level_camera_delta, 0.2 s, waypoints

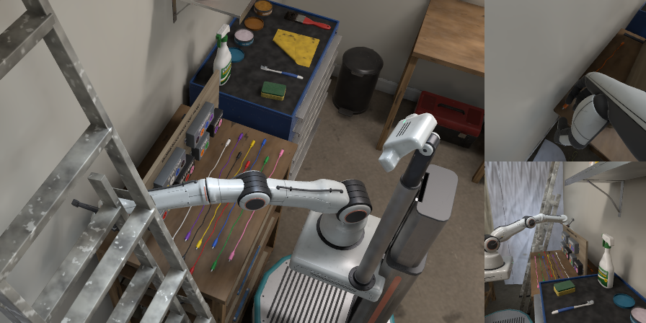R -418 1660 956, -41 87 -28, 5 33 94, 23, tips 24 36 154, 24 97 157, 9 62 106, -14 57 94, -31 56 85. Base. Camera 1737, 4 79 61, 100 -5 0

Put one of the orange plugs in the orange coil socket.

R503531510510500498499t500501501i500500500m500500500r500500500l500500500 B500500500
